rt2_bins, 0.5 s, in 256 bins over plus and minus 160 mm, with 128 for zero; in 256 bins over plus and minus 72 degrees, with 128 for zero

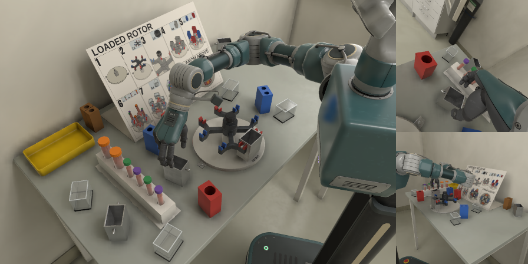R 467 -16 895, -1 0 -100, 27 96 -1, 64, tips 15 7 124, 24 87 126, 7 87 126, -10 40 66, -21 40 59. Base. Camera 263 551 1583, 17 -69 -71, -97 -23 -1

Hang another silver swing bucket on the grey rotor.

0 130 128 126 128 128 127 84 128 128 128 128 128 128 128 128 128 128 128 128 128 128 128 128 128 128
